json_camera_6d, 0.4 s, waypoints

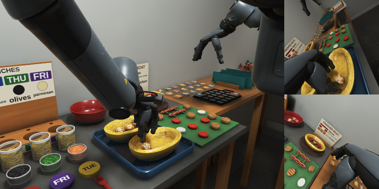R 283 -152 912, -1 95 31, -72 -22 66, 96, tips 17 -13 122, 29 106 123, 6 107 125, -18 107 121. L 14 113 619, 1 94 34, -42 31 -86, 37, tips 17 -20 124, 26 -74 124, 6 -74 125, -13 -40 66. Base. Camera 392, 1 -95 -31
{"right": {"position": [0.283, -0.152, 0.912], "rotation": [-0.697, 0.218, -0.683, -0.717, -0.220, 0.662], "gripper": 0.096, "thumb": [0.017, -0.013, 0.122], "index": [0.029, 0.106, 0.123], "middle": [0.006, 0.107, 0.125], "ring": [-0.018, 0.107, 0.121]}, "left": {"position": [0.014, 0.113, 0.619], "rotation": [0.909, 0.135, -0.393, -0.416, 0.307, -0.856], "gripper": 0.037, "thumb": [0.017, -0.020, 0.124], "index": [0.026, -0.074, 0.124], "middle": [0.006, -0.074, 0.125], "ring": [-0.013, -0.040, 0.066]}, "base": [0.000, 0.000, 0.000]}

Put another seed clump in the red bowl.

{"right": {"position": [0.283, -0.152, 0.911], "rotation": [-0.697, 0.218, -0.683, -0.717, -0.220, 0.662], "gripper": 0.096, "thumb": [0.017, -0.013, 0.122], "index": [0.029, 0.106, 0.124], "middle": [0.006, 0.107, 0.125], "ring": [-0.018, 0.107, 0.121]}, "left": {"position": [0.014, 0.140, 0.632], "rotation": [0.906, 0.146, -0.399, -0.424, 0.299, -0.855], "gripper": 0.037, "thumb": [0.017, -0.020, 0.124], "index": [0.026, -0.073, 0.124], "middle": [0.006, -0.074, 0.125], "ring": [-0.013, -0.041, 0.066]}, "base": [0.000, 0.000, 0.000]}
